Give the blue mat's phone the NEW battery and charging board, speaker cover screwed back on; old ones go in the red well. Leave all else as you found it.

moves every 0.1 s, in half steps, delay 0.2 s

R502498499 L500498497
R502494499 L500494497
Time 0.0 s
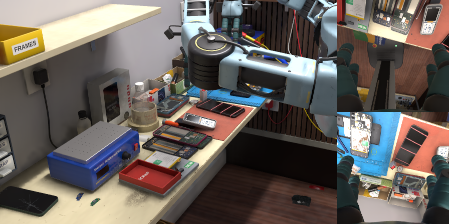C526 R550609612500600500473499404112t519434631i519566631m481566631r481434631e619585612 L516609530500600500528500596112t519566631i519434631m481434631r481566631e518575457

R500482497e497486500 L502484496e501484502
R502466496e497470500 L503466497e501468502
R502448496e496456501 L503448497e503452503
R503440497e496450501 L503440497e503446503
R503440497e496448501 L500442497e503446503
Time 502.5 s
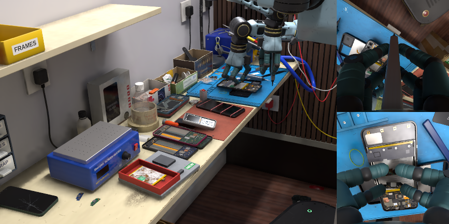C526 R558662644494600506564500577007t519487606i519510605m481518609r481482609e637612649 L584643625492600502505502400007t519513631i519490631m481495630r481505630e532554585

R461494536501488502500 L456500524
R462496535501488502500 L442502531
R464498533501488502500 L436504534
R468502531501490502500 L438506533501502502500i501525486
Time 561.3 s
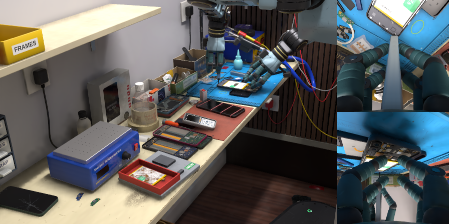C526 R570656634429570505493500400014t518485631i519515631m481515631r481485631e674600668 L537646647491600502508503400007t519513631i519490631m481495630r481505630e525561578

L514498480500350500500i501525486
L516500481500348500500i501525486
Ri500507502 L519500486500346500500i501525486
L521500492500346500500i501525486
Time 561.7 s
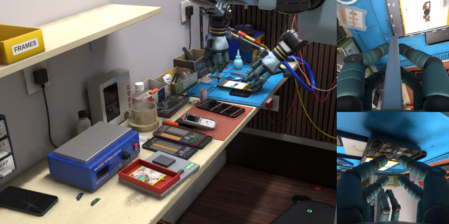C526 R570656634429570505493500400014t519485631i519515631m481515631r481485631e674601668 L538646644493600496576503436007t519513631i519490631m481495630r481505630e525559579

L524500497500346500500i501525486
L524500502500348500500i501525486
L523500507500348500500i501525486e506498506
L519500512500348500500
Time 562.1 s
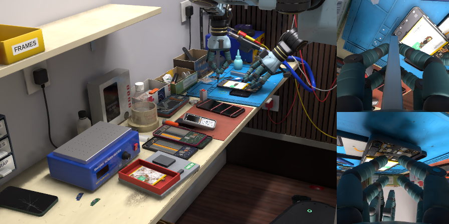C526 R570656634429570505493500400014t519485631i519516631m481515631r481485631e674601668 L542646642499600491598503518007t519513631i519490631m481495630r481505630e526560579

L515498517500348500500
L512498521500346500500
L506500522500346500500
Ri500506503 L501500521502346499500
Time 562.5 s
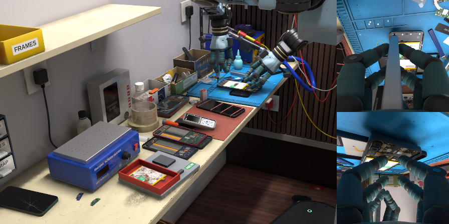C526 R570656634429570505493500400014t519485631i519516631m481515631r481485631e674601668 L546646644506600493549503587007t519513631i519490631m481495630r481505630e527560580

L495500519502348499500
L491500520500348500500e500482500
Ri500506502 L487498517500348500500
L483498515500346500500
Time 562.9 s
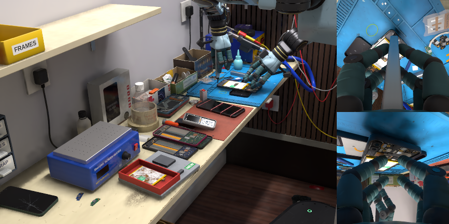C526 R570656634429570505493500400014t519485631i519515631m481515631r481485631e674601668 L546646648509600501464503593007t519513631i519490631m481495630r481505630e527559580

L480498510500346500500
L480498505500346500500
L478498499500348500500
L479500496500348500500
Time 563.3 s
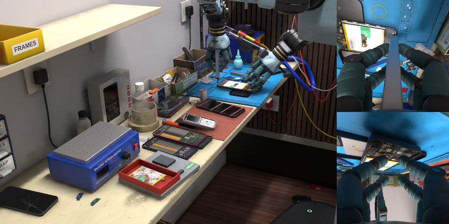C526 R570656634429570505493500400014t519485631i519515631m481515631r481485631e674601668 L544646651505600507405503532007t519513631i519490631m481495630r481505630e527556581

L477500493500354500500
L484506493500394500500
L491508494501442502500
L500516496
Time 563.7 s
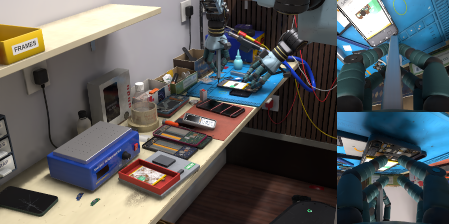C526 R570656634429570505493500400014t519485631i519515631m481515631r481485631e674601668 L540646651498600508414502450007t519513631i519490631m481495630r481505630e528552582

L501518497
L502514499
L501512497
hold
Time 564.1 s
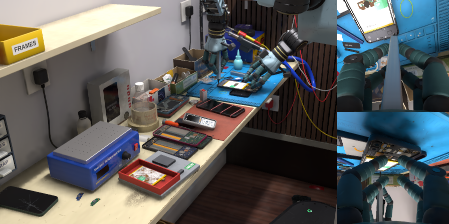C526 R570656634429570505493500400014t519485631i519515631m481515631r481485631e674601668 L539647651496600508423502436007t519513631i519490631m481495630r481505630e529551582

Rt500501500
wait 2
L501510502500524500500
L505510504500550500500
L510510505500590500500
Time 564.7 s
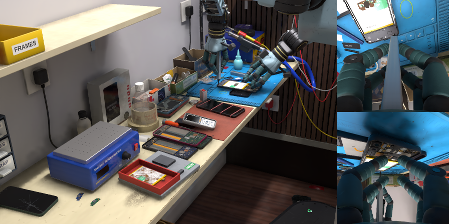C526 R570656634429570505493500400014t518485631i519515631m481515631r481485631e674601668 L539647651496600508423502437007t518513631i519490631m481495630r481505630e529551583

L515510502502618499500
L519510500502638499500
L520510497502646499500
Rt501500500 L521510492500650500500
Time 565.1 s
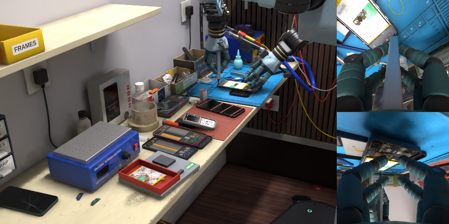C526 R570656634429570505493500400014t518485631i519515631m481515631r481485631e674601668 L541647652501600508402502482007t518513631i519490631m481495630r481505630e528554582

L519510489500650500500e499522498
L516510483502650499500e499518498
L512510481502650499500
Ri500505502 L508510479502650499500
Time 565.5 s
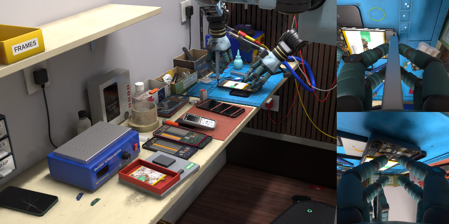C526 R570656634429570505493500400014t518485631i519515631m481515631r481485631e674601668 L545647650507600504421503561007t518513631i519490631m481495630r481505630e527558581

L504510476500650500500
L499510475500650500500
L493510476500650500500
L486510478499650498500
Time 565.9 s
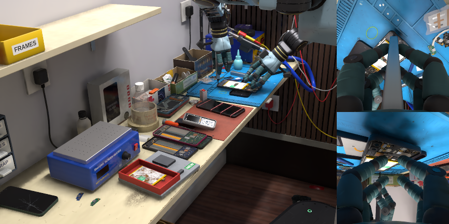C526 R570656634429570505493500400014t519485631i519515631m481515631r481485631e674601668 L547647647508600498493503600007t518513631i519490631m481495630r481505630e527560581

L483510480499648498500
L479510485499648498500
L477510486500648500500e498498497
L476510491500650500500
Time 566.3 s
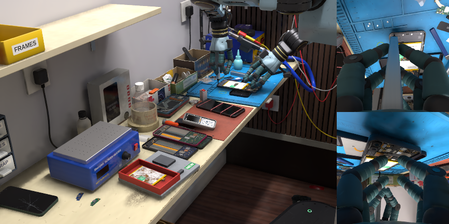C526 R570656634429570505493500400014t519485631i519515631m481515631r481485631e674601668 L545647643504600492570503571007t518513631i519490631m481495630r481505630e527562580

L474508495500650500500
L475508501498650501500
Rt500499500 L476508507498650501500
L480508510499650503500
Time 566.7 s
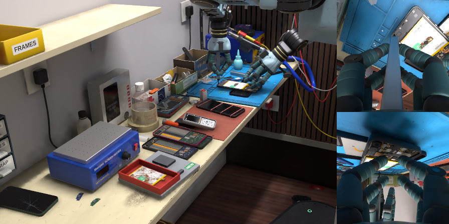C526 R570656634429570505493500400014t519485631i519515631m481515631r481485631e674601668 L541647642497600492600502495007t518513631i519490631m481495630r481505630e526561580

L482508513498648501500
L486508516499648503500
L489508521498646501500
Rt501500500 L494508518499626503500
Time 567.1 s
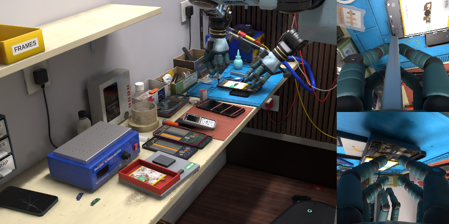C526 R570656634429570505493500400014t518485631i519515631m481515631r481485631e674601668 L538647644492600497562503422007t518513631i519490631m481495629r481505629e526561579

Ri500506502 L497506514499600503500
L497502507501562502500
L495496503500528500500
L496492498500488500500
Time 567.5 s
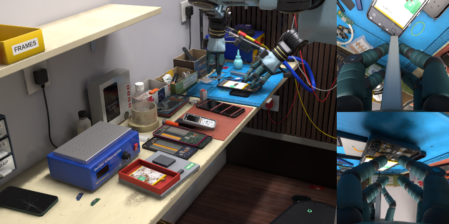C526 R570656634429570505493500400014t519485631i519515631m481515631r481485631e674601668 L537647648491600503499502400007t519513631i519490631m481495630r481505629e525561578

L498490492500452500500e501484502
L502492485501410502500e504486507
L506496480501378502500
Rt500500501 L511498479500358500500
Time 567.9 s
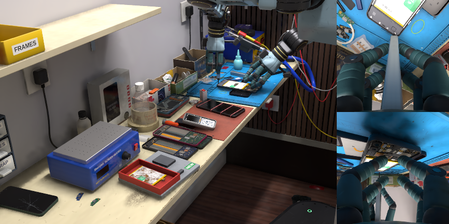C526 R570656634429570505493500400014t519485631i519515631m481515631r481485631e674601668 L537646647491600502508503400007t519513631i519490631m481495630r481505629e525560578

L514500480500350500500
L516500483500348500500
L519500489500346500500
L522498494500346500500
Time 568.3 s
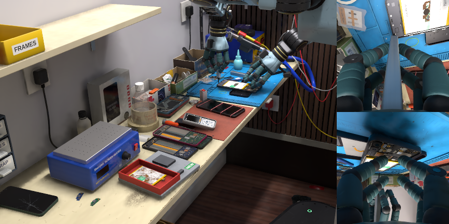C526 R570656634429570505493500400014t518486631i519515631m481515631r481485631e674601668 L538646644492600495576503435007t519513631i519490631m481495630r481505629e525559579

L522498498500346500500e506502506
Rt501499501 L521498504500348500500e506498506
Ri500505503 L520500506502348499500e504496507
L518500510502348499500
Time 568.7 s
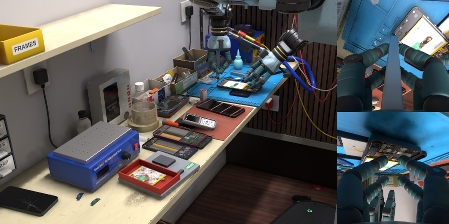C526 R570656634429570505492500400014t518486631i519516631m481515631r481485631e674601668 L542646642499600491598503518007t519513631i519490631m481495630r481505629e526560580

Rt501498500i500504502 L514500512502346499500
L509500515500346500500
L506500517500346500500
L503498520500348500500
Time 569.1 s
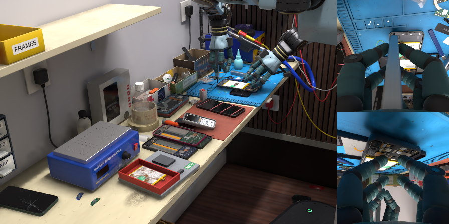C526 R570656634429570505493500400014t518485631i519515631m481515631r481485631e674601668 L545646644506600494549502587007t519513631i519490631m481495630r481505629e527560580

L498498520502348499500
L494498520502348499500
L488500519502346499500e503484505
L484502517499346498500e508480509
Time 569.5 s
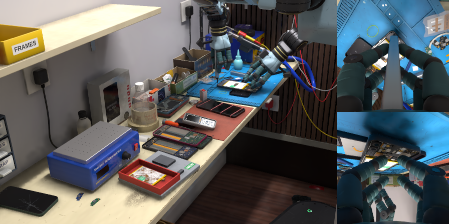C526 R570656634429570505493500400014t519485631i519515631m481515631r481485631e674601668 L546646648508600501464502593007t519513631i519490631m481495630r481505629e526559580

Ri500506502 L482500513500346500500
L479500508500348500500
L479500504500348500500
L477500497502348499500e504484502
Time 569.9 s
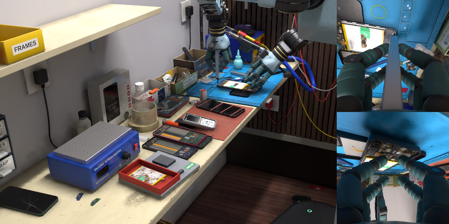C526 R570656634429570505493500400014t519485631i519515631m481515631r481485631e674600668 L544646651505600507405502532007t519513631i519490631m481495630r481505629e527555581

L480500494502354499500e504488502
L486502492502394499500e501498502
L491508494e503502505
L496512498e502508503
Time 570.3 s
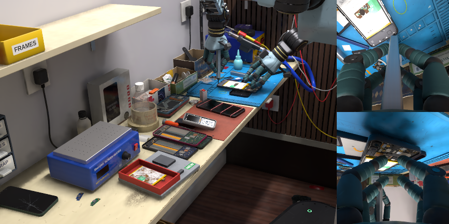C526 R570656634429570505493500400014t519485631i519515631m481515631r481485631e674601668 L540646651498600509414503450007t519513631i519490631m481495630r481505629e528552581

L499516498
L502514499
L502512499500500500500
hold
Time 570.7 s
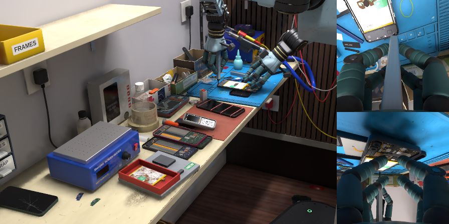C526 R570656634429570505493500400014t519485631i519515631m481515631r481485631e674601668 L539647651496600509423503437007t519513631i519490631m481495630r481505629e528552582

hold
L503510501500524500500
L507510503500552500500
Ri500506502 L513510506500590500500
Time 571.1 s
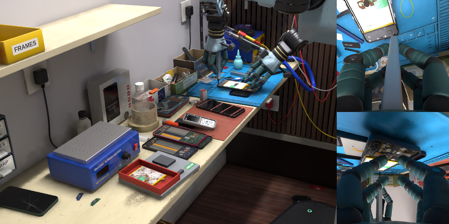C526 R570656634429570505493500400014t519485631i519515631m481515631r481485631e674601668 L539647651497600508423503437007t518513631i519490631m481495630r481505629e528553582

L519510505500618500500
L523510503500638500500
L524510497500646500500
L521510492502648499500
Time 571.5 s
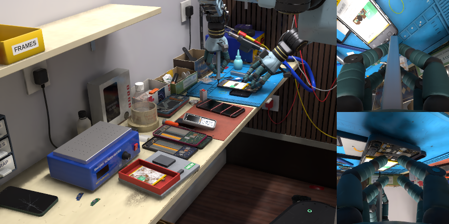C526 R570656634429570505493500400014t519485631i519515631m481515631r481485631e674601668 L541647652501600508402503482007t518513631i519490631m481495630r481505629e528555581

Rt501499501 L519510486502650499500
Ri500506502 L517510482502650499500
L514510480502650499500
L510510478500650500500
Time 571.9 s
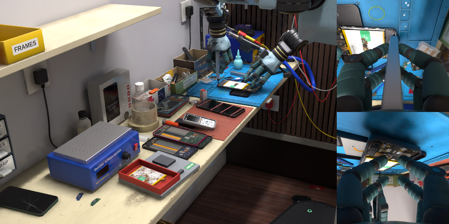C526 R570656634429570505493500400014t519485631i519515631m481515631r481485631e674601668 L545647650507600505421503561007t518513631i519490631m481495630r481505629e527559581

L504510476500650500500
L500510477500650500500
L494510478499650498500e503506501
L489510478499650498500
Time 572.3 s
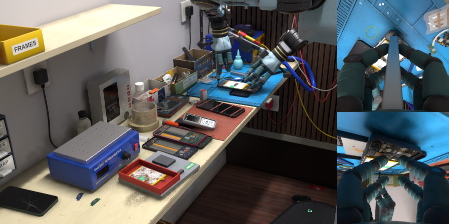C526 R570656634429570506493500400014t519485631i519515631m481515631r481485631e674601668 L547647647508600498493503600007t518513631i519490631m481495630r481505629e527562580

L483510480499650498500
L481508484499650498500
L479510485500648500500
L477510488500648500500
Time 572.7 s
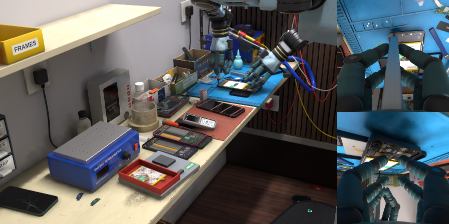C526 R570656634429570506493500400014t519485631i519515631m481515631r481485631e674601668 L545647643504600492570503571007t518513631i519490631m481495630r481505629e527562581

L474510492500650500500
L474510499498650501500
L477510505498650501500e499496498
Ri500505502 L477510509498650501500
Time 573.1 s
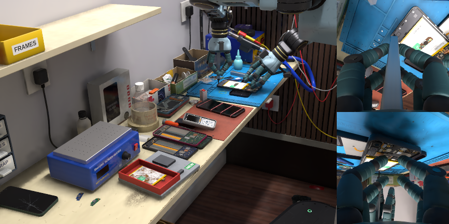C526 R570656634429570506493500400014t519485631i519515631m481515631r481485631e674601668 L541647642497600493600503495007t518513631i519490631m481495630r481505629e526562579

Rt501498500 L479510512498650501500
L482510516498650501500
L488508514499644503500
L492508514499626503500
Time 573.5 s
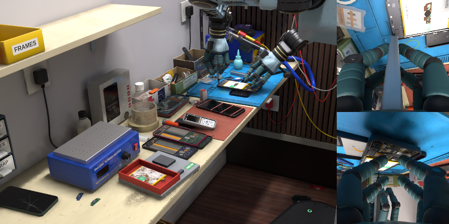C526 R570656634429570506493500400014t519485631i519516631m481515631r481485631e674601668 L538647645492600498562503422007t518513631i519490631m481496629r481504629e525561579

Rt500498501 L496508512499600503500
L500502507499562503500
L499496503498528501500
L500492496498488501500
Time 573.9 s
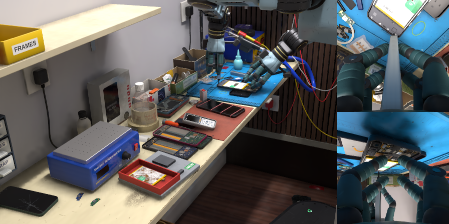C526 R570656634429570505493500400014t519485631i519515631m481515631r481485631e674601668 L537647648492600504499504400007t519513631i519490631m481495629r481505630e525561578

Ri500504501 L499490491498452501500
Rt501499501 L502490485498410501500
L506494480500378500500e505492509
L510498478500358500500e506494510
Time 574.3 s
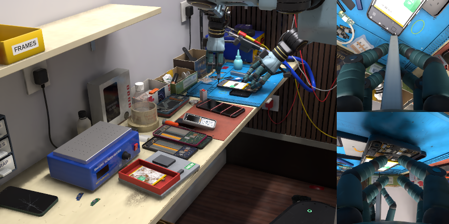C526 R570657634429570505493500400015t518485631i519516631m481515631r481485631e674601668 L537646647491600502508503400007t519513631i519490631m481496629r481505629e524561578

Re497504499 L514500480500350500500
L517500482500348500500
Ri500503502 L521500488500348500500
L521502492500348500500
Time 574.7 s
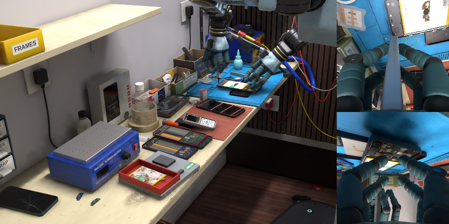C526 R570656634429570506492500400015t519485631i519516631m481515631r481485631e674601668 L538646644492600495576503436007t519513631i519490631m481495629r481505630e525560579

Ri500502502 L522500498500346500500
Ri500502501 L523500503500346500500
L521500508500346500500
L519500512500348500500
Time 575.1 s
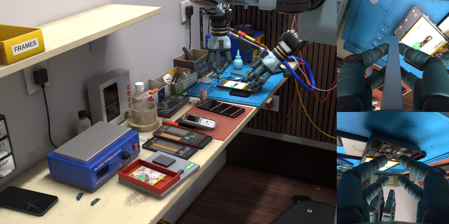C526 R570656634429570505493500400015t519485631i519516631m481515631r481485631e674601668 L542646642499600491598503518007t519513631i519490631m481495629r481505630e526560580

L517500516500348500500
L511500519500348500500
Ri500502501 L506500522502346499500
L502500522502346499500e499488498
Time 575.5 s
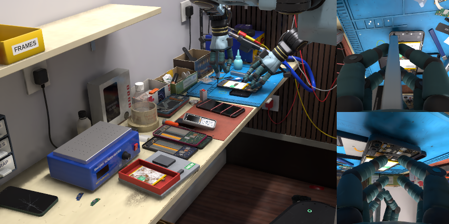C526 R570656634429570505493500400015t519485631i519516631m481515631r481485631e674601668 L546646644506600493549503587007t519513631i519490631m481495629r481505630e527561580

L497500523500346500500
Rt500498500i500501501 L494498520500348500500
L487498517500348500500
L482498513502348499500
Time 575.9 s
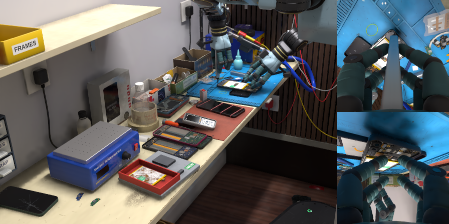C526 R570656634429570506492500400015t519485631i519516631m481515631r481485631e674601668 L547646648509600501464503593007t519513631i519490631m481495629r481505630e527560580

L479498508502346499500
L478500506500346500500
L478500502500346500500
Rt501500501 L477500497500348500500t500485493i499526485e512472512
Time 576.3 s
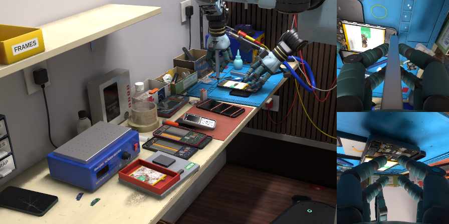C526 R570656634429570505493500400015t518484631i519515631m481515631r481485631e674601668 L544646651505600508405502532007t519513631i519490631m481495629r481505630e526557580

L480500494500356500500e513470511
L487504494500396500500
L492508495500442500500
L496514498
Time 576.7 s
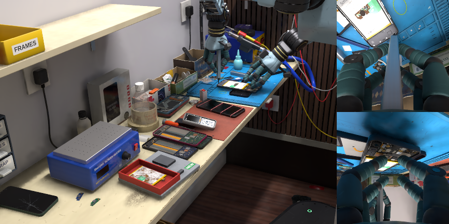C526 R570656634429570505492500400015t518485631i519515631m481515631r481485631e674601668 L540646651498600509413502450007t519513631i519490631m481495629r481505630e528552581

Rt501500500 L499516498
hold
L502512499
hold
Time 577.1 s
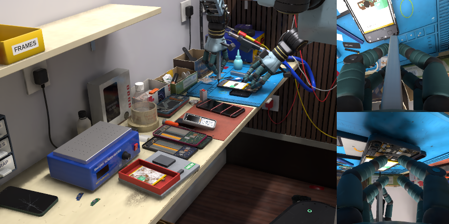C526 R570656634429570505492500400015t519485631i519515631m481515631r481485631e674601668 L539647651496600508423502437007t519513631i519490631m481495629r481505630e529552582

hold
L499510498
hold
L500510500500512500500
L504510502500534500500
L508510505500568500500
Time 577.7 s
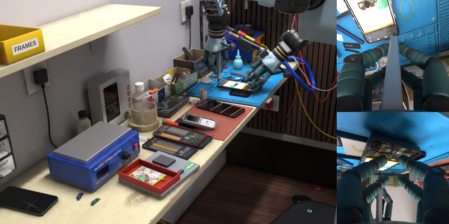C526 R570656634429570505493500400015t519485631i519515631m481515631r481485631e674601668 L539647651496600508423502437007t518513631i519490631m481495629r481505630e529552582

Ri500501500 L514510503500604500500
L517510501500630500500
Rt501501500 L520510497502644499500
L519508493502648499500
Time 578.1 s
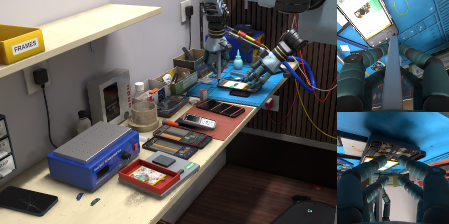C526 R570656634429570505493500400015t519485631i519515631m481515631r481485631e674601668 L541647652499600508407502463007t519513631i519490631m481495629r481505630e528554582

L517508490502650499500
Ri500500501 L517508485503650501500
L515508482503650501500
L511506479502650499500
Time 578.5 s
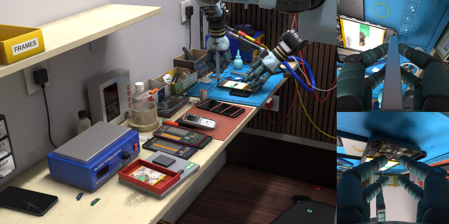C526 R570656634429570506493500400015t519485631i519516631m481515631r481485631e674601668 L544647651506600506410503543007t519513630i519490631m481495629r481505630e527558581

Ri500499501 L505508478500650500500
L501508478500650500500
L496508479500650500500
L492508479500650500500e502506503
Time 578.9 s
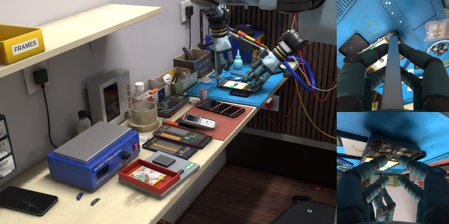C526 R570656634429570506493500400014t519485631i519516631m481515631r481485631e674601668 L546647647509600500472503596007t519513630i519490631m481495629r481505630e527561580

L488508479500650500500
L484508482500650500500
L479508485499650498500
Rt500501499 L475510490499650498500
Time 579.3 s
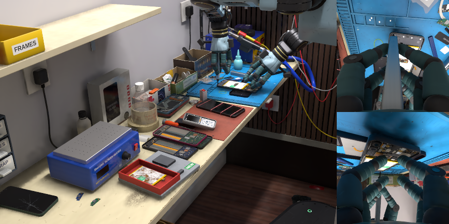C526 R570656634429570506493500400014t519484631i519515631m481515631r481485631e674601668 L545647644505600493553503585007t518512630i519489631m481495629r481505630e527562580

L474510495499650498500e500498500
L474510499500650500500
Rt500501500 L475508506500650500500t501485494i499526485m500520489
L478508511498650501500i499525486
